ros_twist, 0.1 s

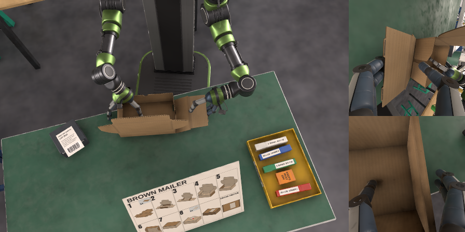R 483 -150 823, 47 -3 -88, 10 -99 8, 125, tips 0 -74 145, 12 67 147, -12 67 147. L 456 174 866, 31 -64 -70, 14 -70 70, 50, tips 0 34 146, 12 -33 146, -12 -33 146. Base. Camera 1007 178 2210, -36 -7 -93, -9 100 -4

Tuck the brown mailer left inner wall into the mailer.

right_twist: {linear: {x: 0.000, y: 0.000, z: 0.000}, angular: {x: 0.00, y: 0.00, z: 0.00}}
right_gripper: {position: 0.109}
right_thumb: {thumb_x: 0.000, thumb_y: 0.012, thumb_z: 0.005}
right_index: {index_x: 0.000, index_y: 0.000, index_z: 0.000}
right_middle: {middle_x: 0.000, middle_y: 0.000, middle_z: 0.000}
left_twist: {linear: {x: 0.019, y: -0.116, z: 0.167}, angular: {x: 0.22, y: 0.18, z: -0.03}}
left_gripper: {position: 0.050}
left_thumb: {thumb_x: 0.000, thumb_y: 0.000, thumb_z: 0.000}
left_index: {index_x: 0.000, index_y: 0.000, index_z: 0.000}
left_middle: {middle_x: 0.000, middle_y: 0.000, middle_z: 0.000}
cmd_vel: {linear: {x: 0.000, y: 0.000}, angular: {z: 0.00}}
